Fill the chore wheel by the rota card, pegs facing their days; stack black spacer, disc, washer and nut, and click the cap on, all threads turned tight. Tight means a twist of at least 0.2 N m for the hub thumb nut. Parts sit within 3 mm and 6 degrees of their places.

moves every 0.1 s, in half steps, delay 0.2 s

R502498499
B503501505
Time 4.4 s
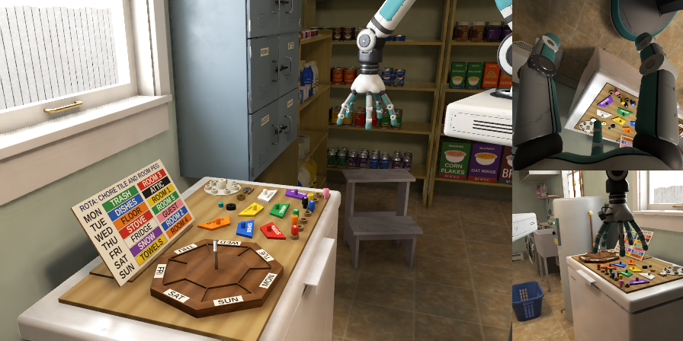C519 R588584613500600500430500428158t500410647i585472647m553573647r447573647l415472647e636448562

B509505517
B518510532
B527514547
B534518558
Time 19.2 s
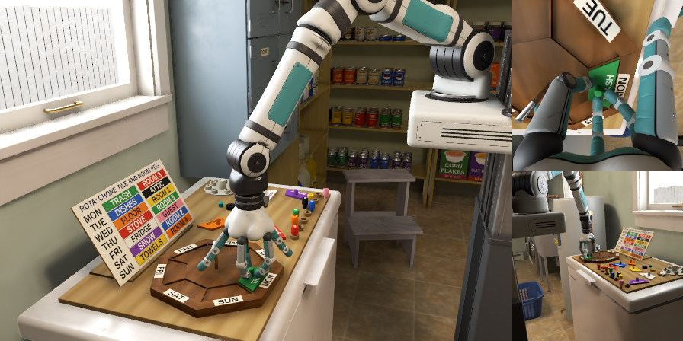C519 R493633463500600500529500404026t500479647i601467639m512517646r488517647l399467639e551490493

R502488500
R502468500i504499497l496499497
R502440504i504499496l496499496
R503416512500498500500i503499497l497499497
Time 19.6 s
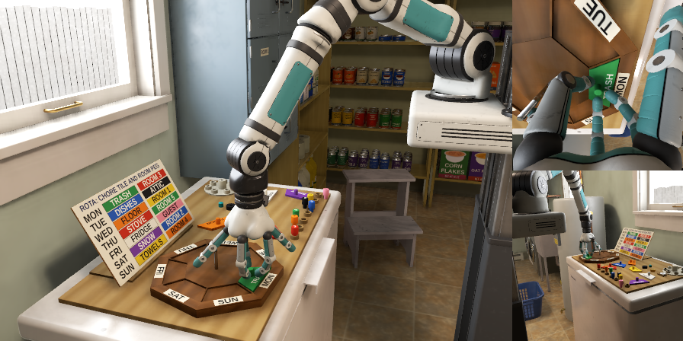C519 R493631463500600500529500404027t500479647i609465633m513518646r487517647l391465633e551490493

R501410530500494500500i503499497l497499497
R498418556500490500500
R493444580500488498500
R493476598500488498500
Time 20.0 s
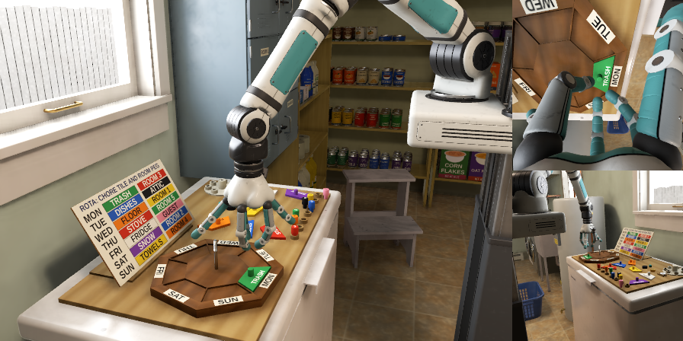C519 R493614467500600500532500405027t500479647i611464631m513518646r487517647l389464631e556478497

R494504604500488500500
R494518604502486500500
R494526604502486500500
R494528604500486500500
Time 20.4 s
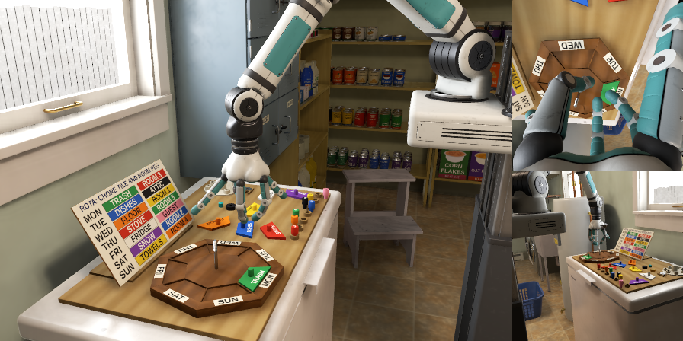C519 R491611488500600499540499409027t500479647i611464631m513518646r487517647l389464631e557471508

R494528602500488500500
R494530602502488500500
R495536600502488502500
R495544596500488502500
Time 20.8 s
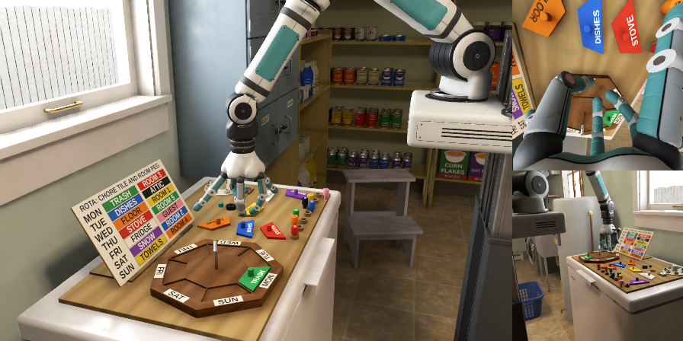C519 R489617510501600500549499413027t500479647i611464631m513518646r487517647l389464631e552474518

R498548574500492500500
R497548544
R500534518
R504514504
